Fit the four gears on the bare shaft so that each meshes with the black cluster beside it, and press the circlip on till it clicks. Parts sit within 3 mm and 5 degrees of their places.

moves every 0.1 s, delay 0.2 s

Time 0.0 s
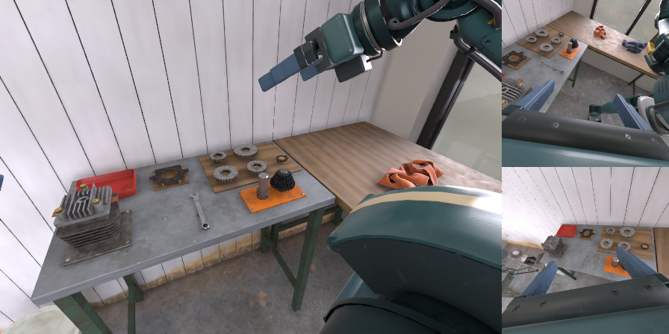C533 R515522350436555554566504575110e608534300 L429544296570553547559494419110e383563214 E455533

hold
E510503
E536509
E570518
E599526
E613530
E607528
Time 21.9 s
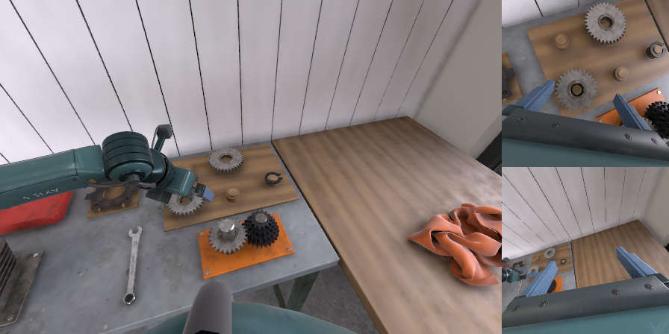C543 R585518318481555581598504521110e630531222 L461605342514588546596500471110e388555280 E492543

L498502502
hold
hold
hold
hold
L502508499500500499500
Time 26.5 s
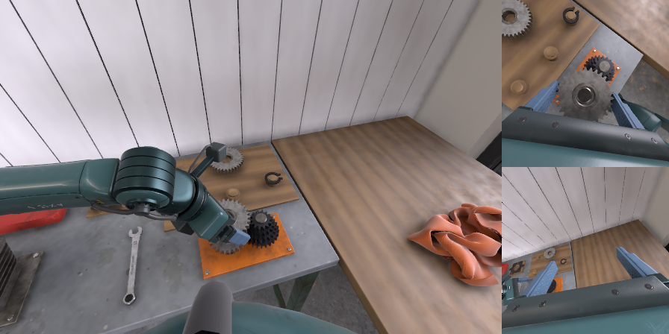C543 R585518318481555581598504521110e630531222 L489597314536588531565500424094e395553287 E492543

L499512499
L500513500
L500512500
L500510500500501500500
L499509499
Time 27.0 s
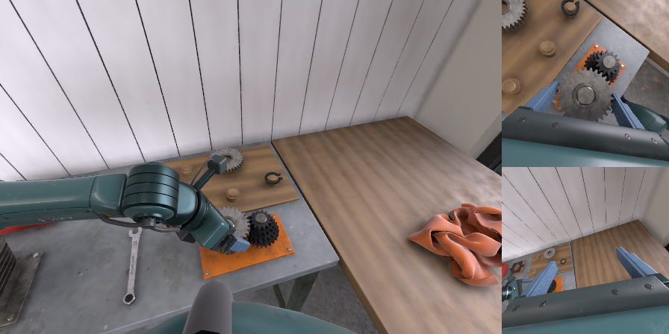C543 R585518318481555581598504521110e630531222 L489604314536588531565500424094e395557286 E492543

L500506499
L500503500
hold
hold
L500499500
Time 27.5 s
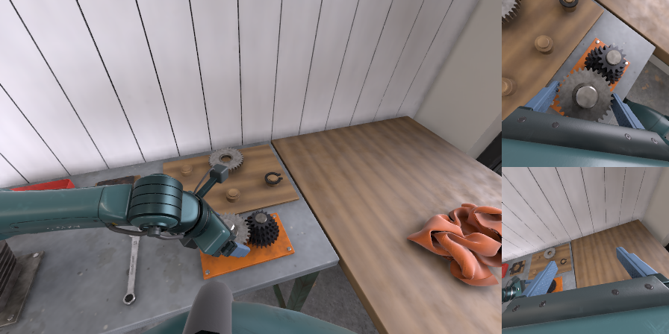C543 R585518318481555581598504521110e630531222 L489608314537588531564500423094e395559285 E492543

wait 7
L500500500500500500516
hold
hold
hold
L500497500
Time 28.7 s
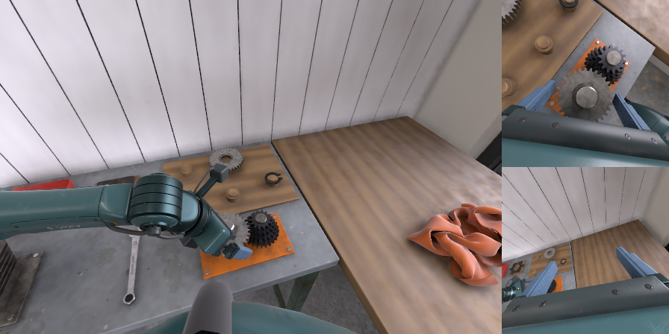C543 R585518318481555581598504521110e630531222 L489608314537588531564500423110e395559285 E492543

L500484500
L499470503
L498466516500498500500
L497470531500496500500
L495484544501492499500
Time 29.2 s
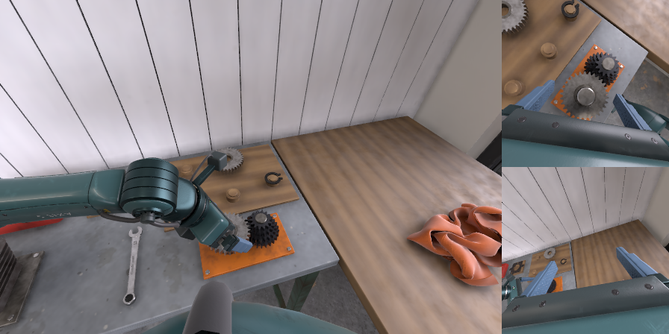C543 R585518318481555581598504521110e630531222 L489598316536588531565500424110e395553287 E492543

L494497552501487499500
L494506555502484499500e514500510
L494509555502482499500
L493512552502481499500
L493515551503481499500
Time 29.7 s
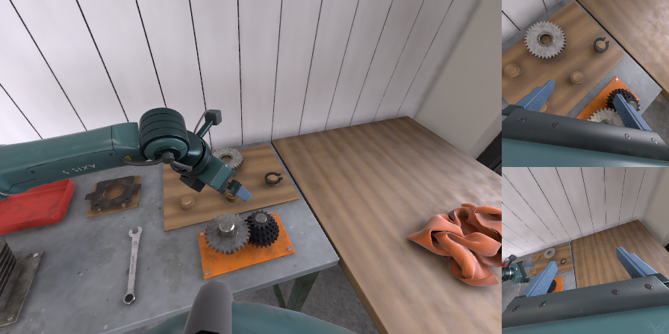C543 R585518318481555581598504521110e630531222 L486595343529587540581500441110e401551291 E492543

L493517552503481499500
L493517552502482499500
L494515550502484499500
L494514546502487500500
L496511535502491500500
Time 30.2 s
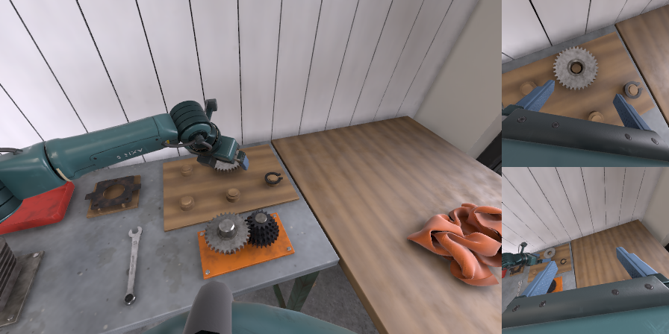C543 R585518318481555581598504521110e630531222 L483604372515585551596499473110e414556297 E492543

L497508523
L499505513
L500502507
hold
hold
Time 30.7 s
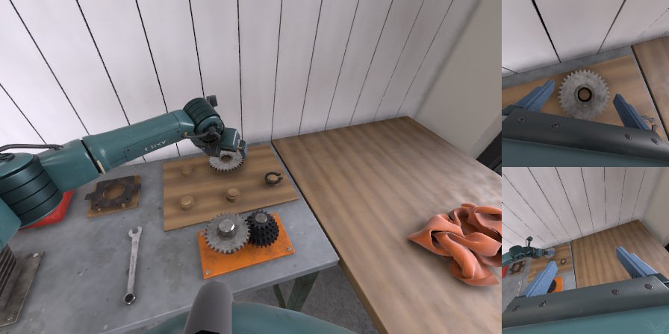C543 R585518318481555581598504521110e630531222 L482607382512584553598500478110e422557299 E492543

L500500500
hold
L500500500500499500500
hold
L500500500
hold
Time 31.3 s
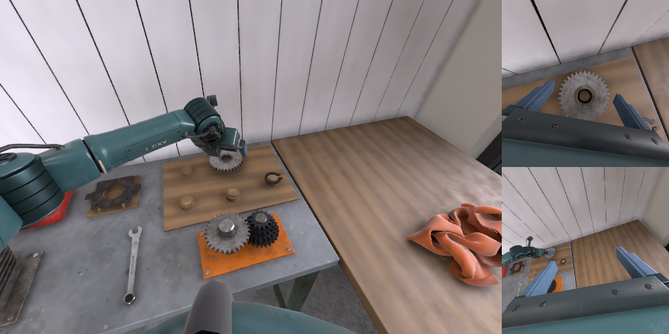C543 R585518318481555581598504521110e630531222 L482607382512584553598500479110e422557299 E492543

L500501500
L502504499
L503508499500499501500
L502512500
L501514500
L500515499
L499514500
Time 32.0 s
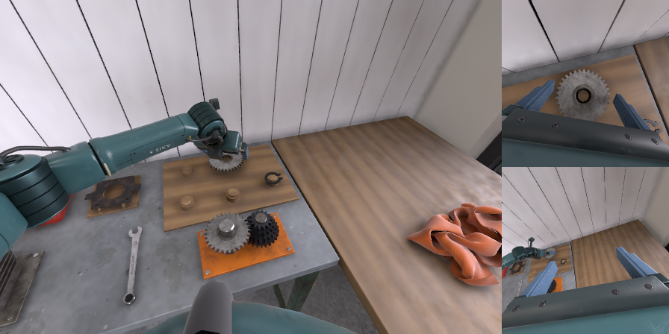C543 R585518318481555581598504521110e630531222 L483610382511584553598501479110e424559299 E492543

L499510500
L500506500
hold
L500501500
L500500500500500500481
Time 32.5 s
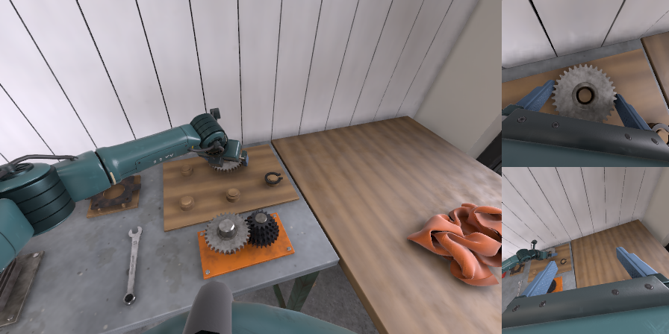C543 R585518318481555581598504521110e630531222 L483616382511584553598500480110e424561299 E492543

hold
hold
hold
hold
L500492500
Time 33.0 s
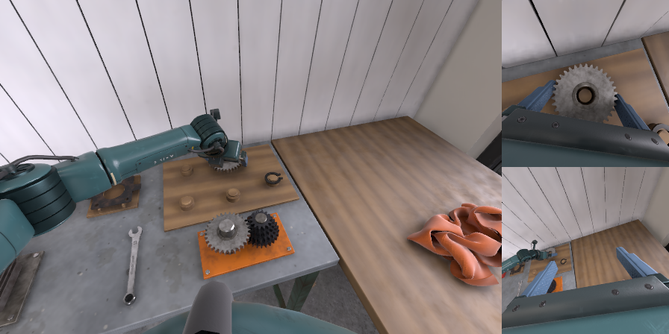C543 R585518318481555581598504521110e630531222 L482616382511584553598500480106e424561299 E492543

L500480500
L501463496501502500500
L502450488501506499500
L503451475501509499500e474476497
L505463462500511500500
L506478450500512500500
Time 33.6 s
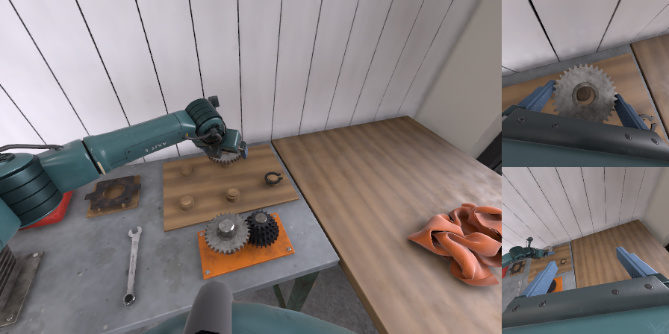C543 R585518318481555581598504521110e630531222 L483601378514584553597500474106e417553299 E492543

L506489445500513500500
L506495443500514500500
L507498442500514500500
L507498442500513500500
L506499442500513500500
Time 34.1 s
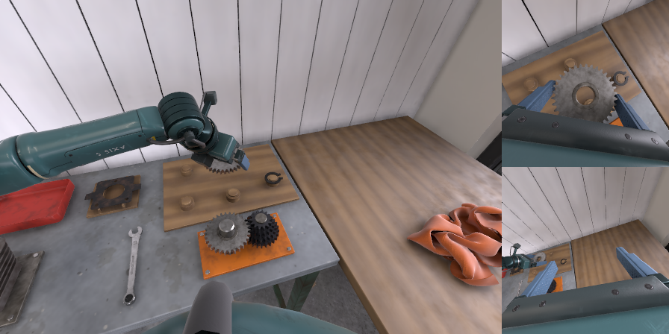C543 R585518318481555581598504521110e630531222 L486593351525584548588501453106e403552292 E492543

L506500442500512499500e484501488
L506502445500511499500e488501490
L505503454500508500500e492503493
L504505467499505500500e496504496
L502504480
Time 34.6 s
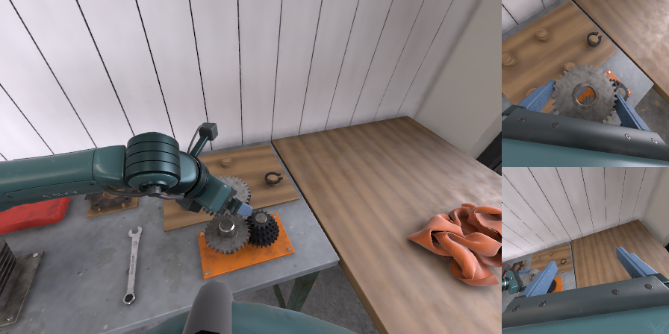C543 R585518318481555581598504521110e630531222 L488594322535584542576501435106e395553287 E492543

L501503489
L500500495
L500499498
hold
hold
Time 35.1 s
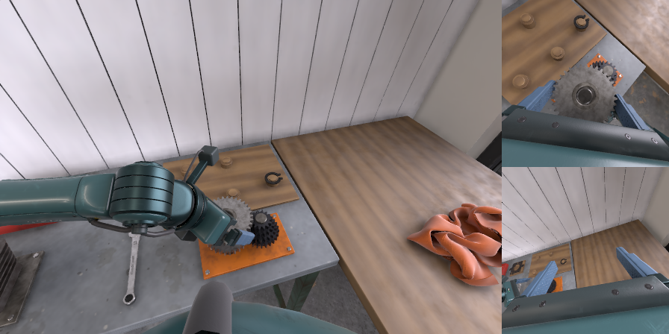C543 R585518318481555581598504521110e630531222 L489597314536584540574500433106e395555286 E492543

hold
L501501499
L501505499
L500509499
L500510499
L499511499
L500511499
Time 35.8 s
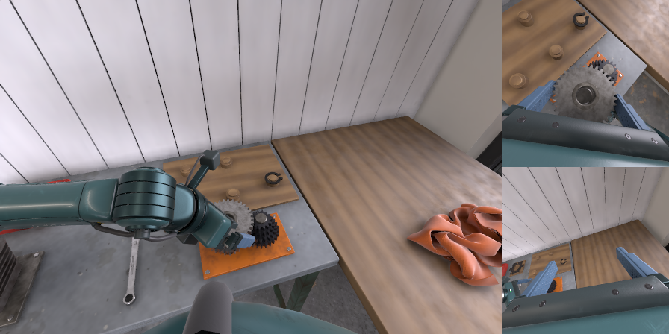C543 R585518318481555581598504521110e630531222 L489600314536584540574500433106e395557285 E492543

L500510500
L500506500
hold
L500499499
hold
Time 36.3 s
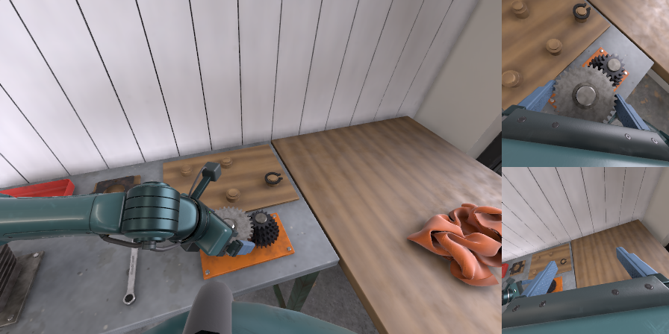C543 R585518318481555581598504521110e630531222 L489605314536584540574500433106e395560284 E492543

hold
L500501499500500500510
hold
L500493500
L501478501
L505471510e505481510
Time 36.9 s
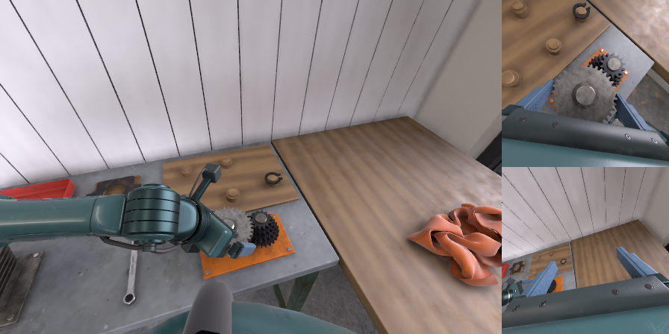C543 R585518318481555581598504521110e630531222 L489604314536584540574500433110e395560285 E492543

L513473525500501500500e513481515
L520483537500502500460e521487518
L524495542500502500460
L525503545500502500460
L524509545500503500464
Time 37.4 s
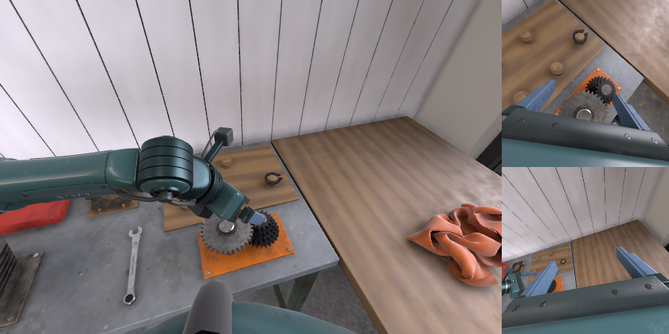C543 R585518318481555581598504521110e630531222 L498594330537584539573500431094e403552292 E492543

L524513545500503500500
L524516543500503500500
L524517542501503500500
L523517541
L518514534501502500500
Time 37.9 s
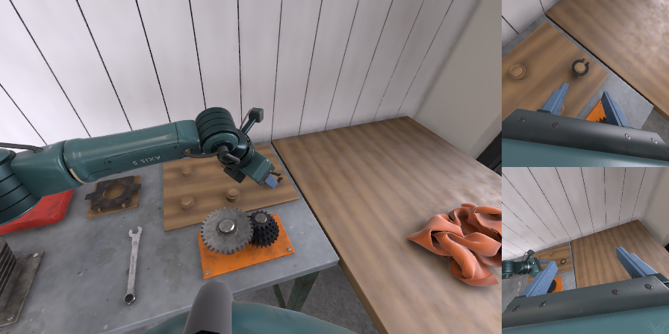C543 R585518318481555581598504521110e630531222 L512601353539585537569500427063e421555299 E492543

L512510524
L507506514
L504504508
L502502504
hold
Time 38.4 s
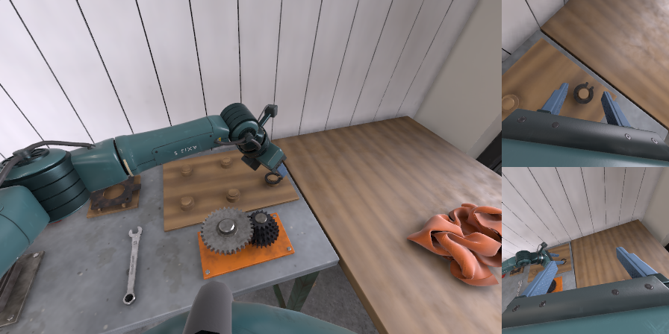C543 R585518318481555581598504521110e630531222 L517604362539584537568500427063e432557301 E492543

hold
L500500500
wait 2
L501508499499500499500
L502516499
L501520499
L500517499
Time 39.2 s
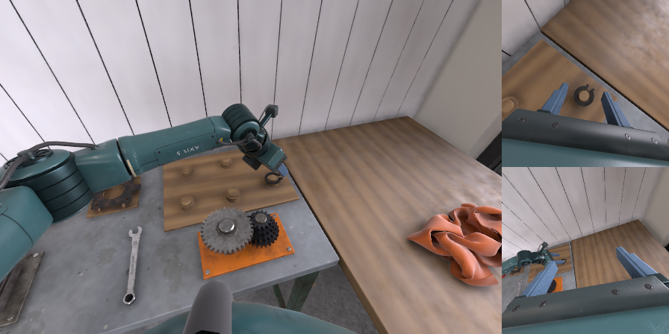C543 R585518318481555581598504521110e630531222 L517607362540584536568499427063e432559301 E492543

L500513500
L500508500
L500504500
hold
hold
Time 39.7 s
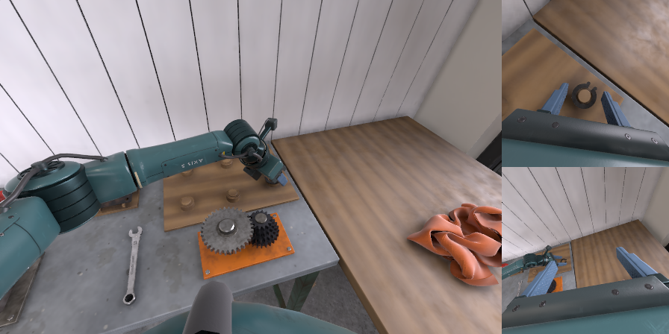C543 R585518318481555581598504521110e630531222 L517614362540584536568499427063e433562300 E492543

L500500500500500500478
hold
hold
hold
hold
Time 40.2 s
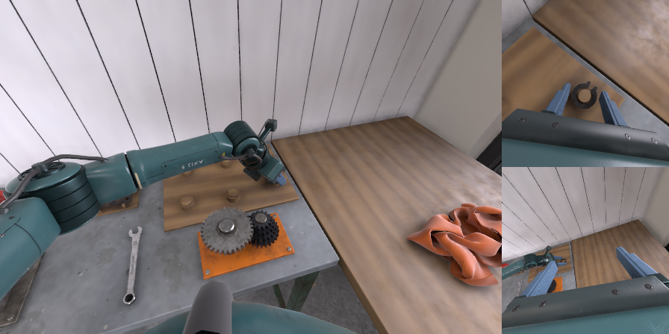C543 R585518318481555581598504521110e630531222 L517614362540584536568499427045e433562300 E492543

hold
L500498500500500500495
L500489500
L499477500
L497465497
L494459491
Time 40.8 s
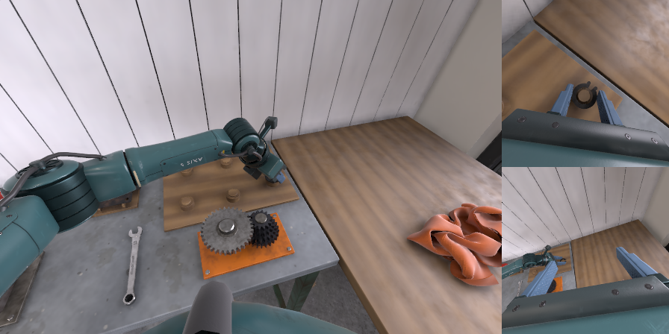C543 R585518318481555581598504521110e630531222 L517609362540584536568499427045e432560301 E492543

L489461480
L483469470
L479481463
L476491459
L475498456e465497487
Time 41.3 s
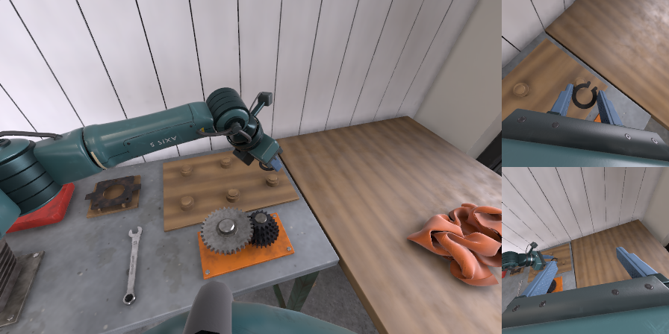C543 R585518318481555581598504521110e630531222 L510592350540584537568500427045e420552300 E492543

L475500455e466499485
L475501456e466500483
L475502455e469501482
L477504458e472502482
L479506463e475504482
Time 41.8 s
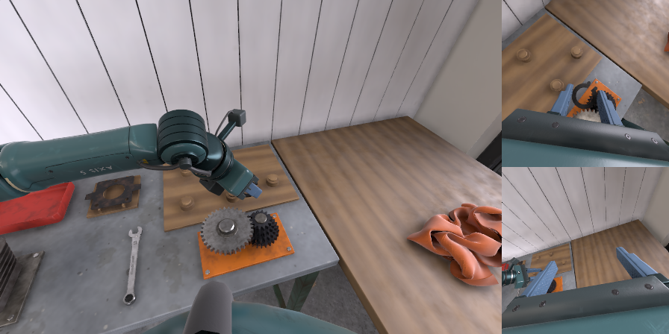C543 R585518318481555581598504521110e630531222 L497591327540584537568500427045e401551292 E492543

L485507473e481504486
L490507482e490503491
L495505490500500500500
L498503495
hold
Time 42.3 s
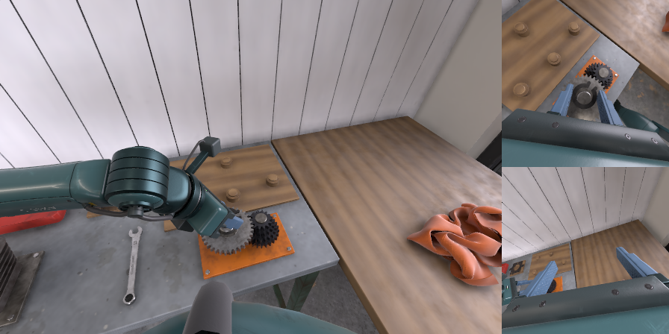C543 R585518318481555581598504521110e630531222 L490594314540584536568500426045e393553285 E492543

hold
L500500500
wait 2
L500503500
L500506500
L500508500
L500509500
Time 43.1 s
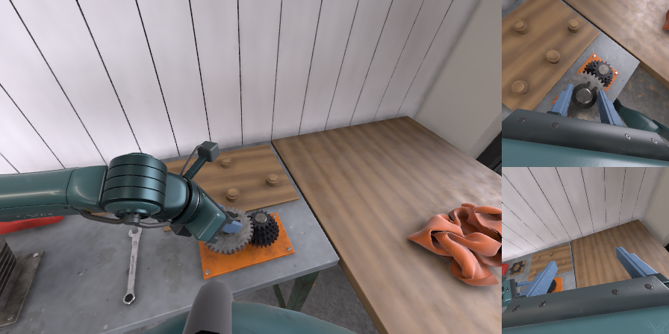C543 R585518318481555581598504521110e630531222 L489595314540584536568499426045e393554285 E492543

L500508500
L500506500
hold
L500501499500500500510
L500500500500500500507
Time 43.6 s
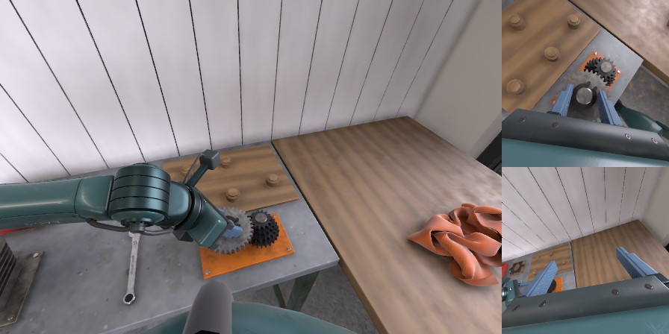C543 R585518318481555581598504521110e630531222 L489599314540584536568499426045e393556284 E492543

hold
hold
L500499500
L500496500
L501493500
L501495501
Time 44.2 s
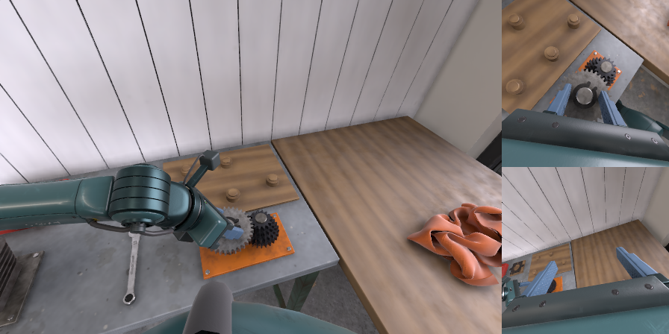C543 R585518318481555581598504521110e630531222 L489599314540584536568499426052e393556284 E492543

L500498501
hold
hold
L500500500500500500482
hold
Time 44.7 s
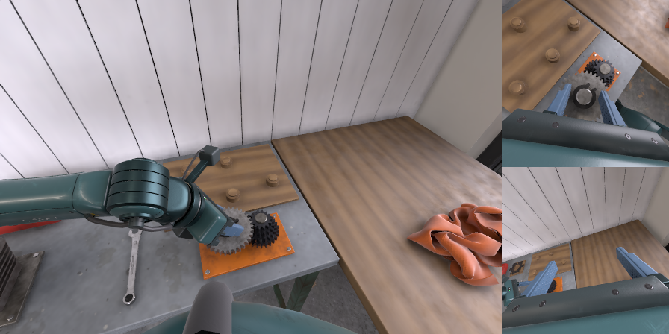C543 R585518318481555581598504521110e630531222 L490597314540584536568499426052e393555285 E492543

hold
hold
hold
L500503499
L500507499
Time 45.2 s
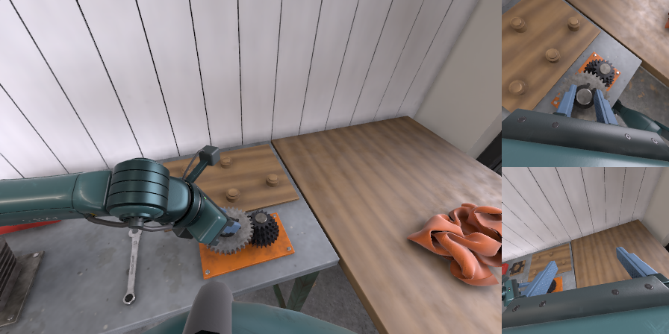C543 R585518318481555581598504521110e630531222 L490597314540584536568500426034e393555285 E492543

L500509500
L500511500
L500513500
L500515500
L500515500
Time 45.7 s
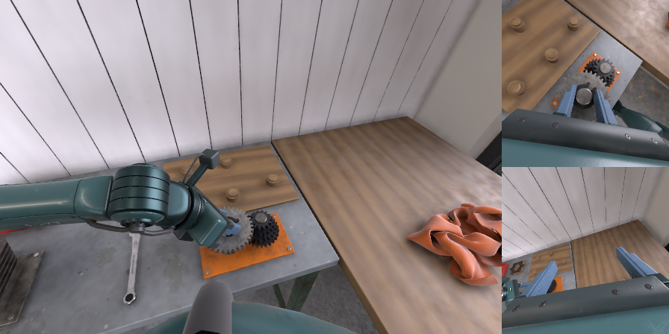C543 R585518318481555581598504521110e630531223 L490598314541583538568500426034e393556284 E492543

hold
hold
L500509500
L500504500
L500501500
L500499500499500501518
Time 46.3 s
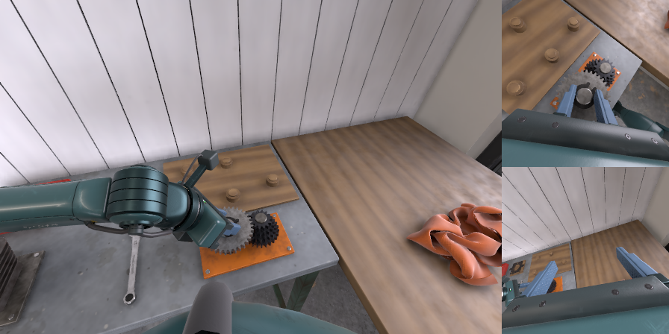C543 R585518318481555581598504521110e630531222 L489598314541583537568499426034e393556284 E492543

hold
hold
hold
hold
L500502500
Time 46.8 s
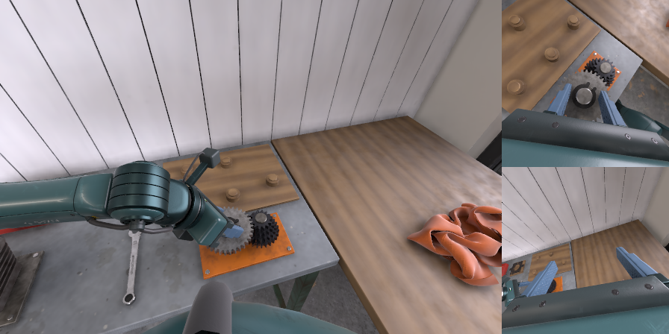C543 R585518318481555581598504521110e630531222 L490598314540584536568499426052e393556284 E492543

L500504500
hold
L499502500
L499501500500500500488
hold
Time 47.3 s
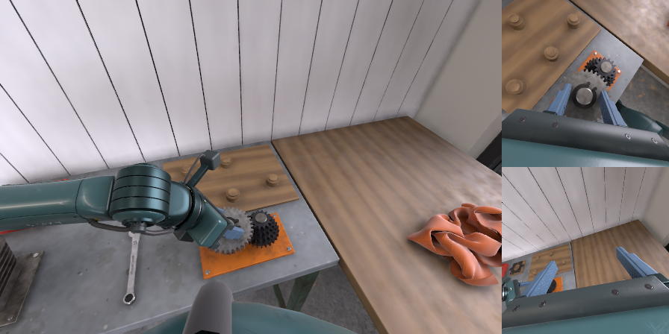C543 R585518318481555581598504521110e630531222 L489599314540584536568499426052e393557284 E492543

hold
L500500500
Le500496501
L500498500
L500497500
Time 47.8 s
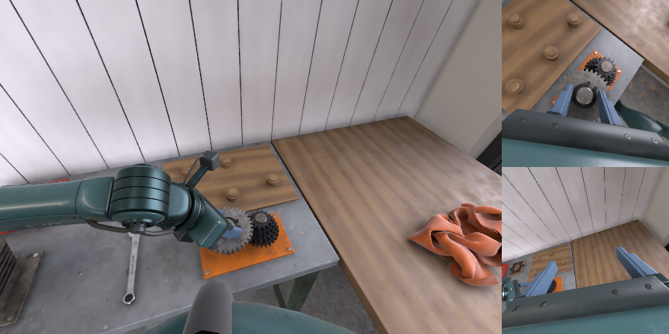C543 R585518318481555581598504521110e630531222 L489599314540584536568499426045e393556284 E492543

hold
hold
L500498500
L500498500501500500510
L500499500
hold
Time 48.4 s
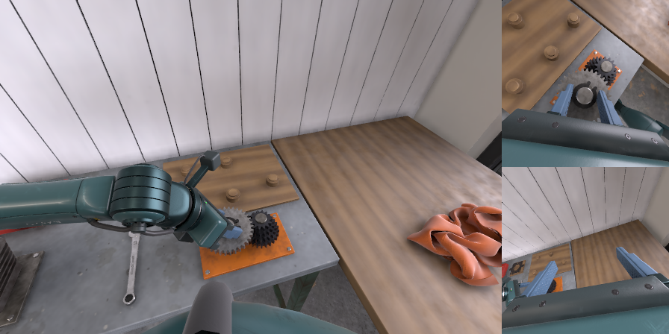C543 R585518318481555581598504521110e630531222 L490599314540584536568500427049e393556285 E492543

hold
L500499500500500500540
L500488500500500500540
L499475499500500500540
L497463497500500500538
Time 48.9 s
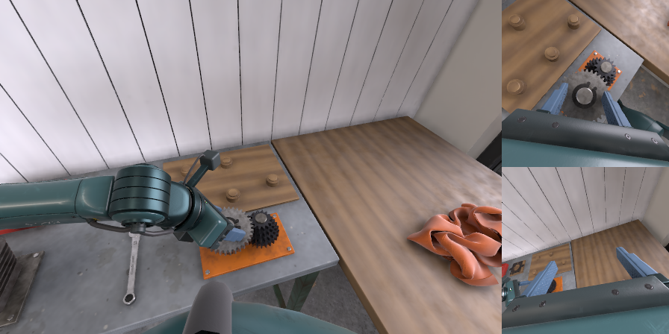C543 R585518318481555581598504521110e630531222 L489597314540584537568500426072e393555285 E492543

L494455495
L491452492
L488452490e490469494
L487455489
L488459489
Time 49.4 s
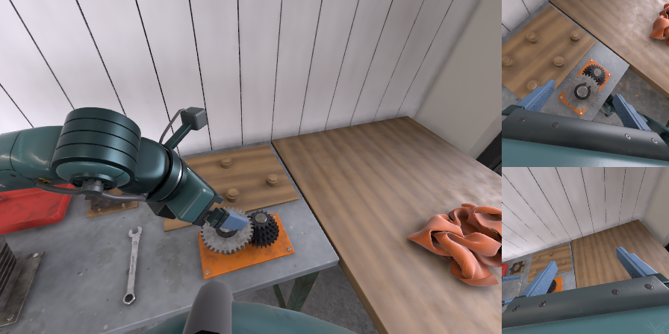C543 R585518318481555581598504521110e630531222 L485572310540584537568500426110e390542284 E492543

L491471492
L494480495
L497490498
hold
hold
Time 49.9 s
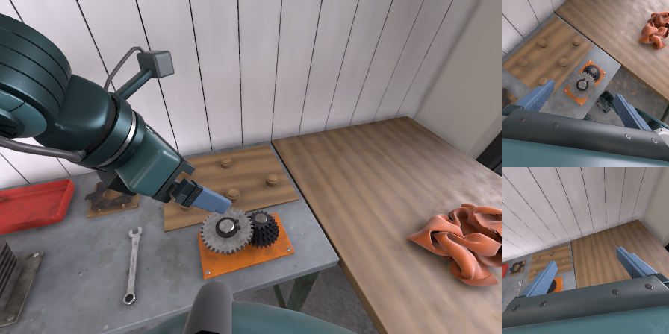C543 R585518318481555581598504521110e630531222 L481560306540584537568500426110e387534281 E492543

hold
hold
hold
hold
hold
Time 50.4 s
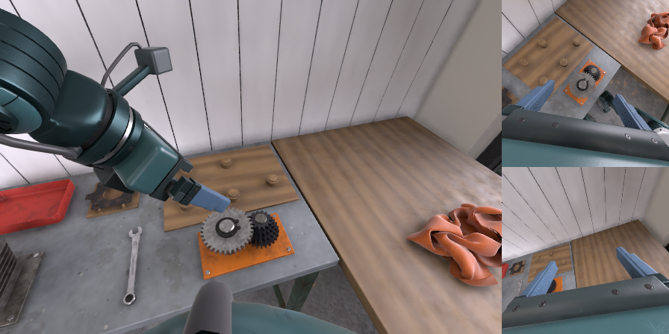C543 R585518318481555581598504521110e630531222 L481560307540584537568500426110e387534281 E492543

hold
hold
hold
hold
hold
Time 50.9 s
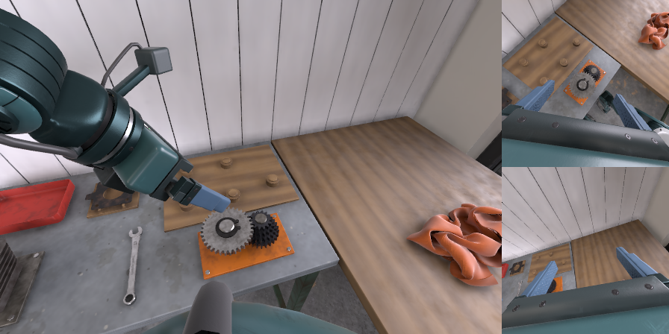C543 R585518318481555581598504521110e630531222 L481560307540584537568500426110e387534281 E492543

done
